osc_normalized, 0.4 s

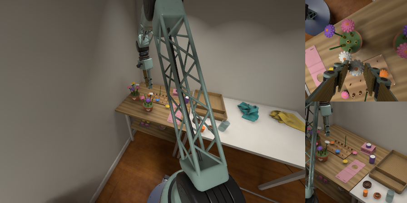R 824 -198 230, -20 -5 -98, 97 12 -21, 42. Base. Head -28 40. Camera 55 170 740, 68 -36 -64, -47 -88 0

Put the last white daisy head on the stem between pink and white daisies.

[-0.081, 0.341, -0.104, 0.020, 0.044, 0.091, 0.54, 0.000, 0.000, 0.000, 0.000, 0.000]
